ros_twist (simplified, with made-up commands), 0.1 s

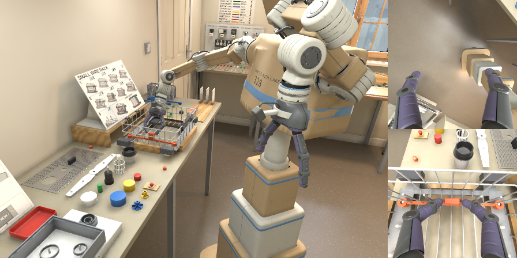R 440 -438 84, 41 47 -78, 76 -65 1, 38, tips 0 -27 146, 0 27 146. L 370 420 397, 0 0 -100, 0 -100 0, 126, tips 0 75 146, 0 -74 147. Base. Camera 760 830 725, -36 -83 -43, -92 38 3

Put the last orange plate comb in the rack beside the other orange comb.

right_twist: {linear: {x: 0.000, y: -0.001, z: 0.188}, angular: {x: 0.00, y: 0.00, z: 0.00}}
right_gripper: {position: 0.038}
right_thumb: {thumb_x: 0.000, thumb_y: -0.010, thumb_z: -0.003}
right_index: {index_x: 0.000, index_y: 0.000, index_z: 0.000}
left_twist: {linear: {x: 0.000, y: 0.000, z: 0.000}, angular: {x: 0.00, y: 0.00, z: 0.00}}
left_gripper: {position: 0.126}
left_thumb: {thumb_x: 0.000, thumb_y: 0.000, thumb_z: 0.000}
left_index: {index_x: 0.000, index_y: 0.000, index_z: 0.000}
cmd_vel: {linear: {x: 0.000, y: 0.000}, angular: {z: 0.00}}
